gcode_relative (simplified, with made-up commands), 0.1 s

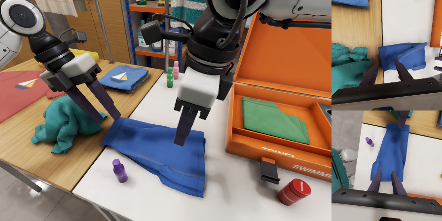R 368 -63 915, 6 13 -99, 92 -39 0, 34. L 478 134 875, -9 -36 -93, -27 -89 37, 58. Base. Head -5 42. Camera 153 -7 1178, 74 -7 -67, -9 -100 0

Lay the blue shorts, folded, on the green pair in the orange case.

T1 G91 G1 X10.9 Y8.1 Z-2.2 A1.6 B-1.1 C0.4 S36.5
T2 G91 G1 X1.3 Y2.0 Z0.5 A-0.4 B0.6 C0.0 S62.1
